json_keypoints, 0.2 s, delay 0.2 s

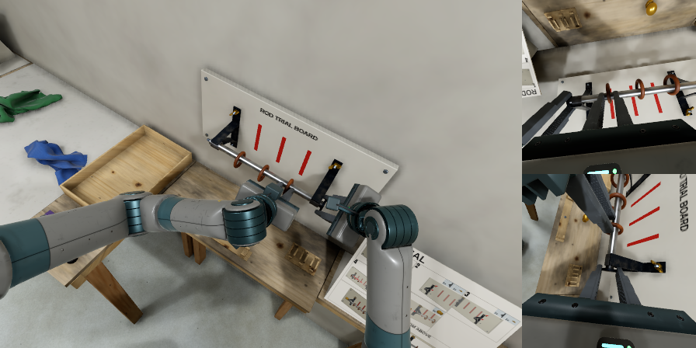R 701 -99 318, 43 45 -78, 86 5 50, 33. L 669 7 330, 82 4 -57, -5 100 -1, 21. Base. Camera 231 -115 951, 56 25 -79, 56 -82 14
{"right": {"points": [649.9, -153.4, 412.4, 678.5, -100.7, 305.2, 724.4, -98.3, 331.7]}, "left": {"points": [570.4, 2.6, 399.1, 667.5, 27.7, 330.1, 669.6, -13.4, 330.4]}, "base": [0.0, 0.0, 0.000]}

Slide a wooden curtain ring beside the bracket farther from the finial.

{"right": {"points": [650.3, -153.9, 411.6, 683.1, -101.3, 306.5, 720.5, -99.3, 328.1]}, "left": {"points": [539.6, 41.6, 419.7, 636.8, 66.7, 350.7, 638.8, 25.5, 351.0]}}
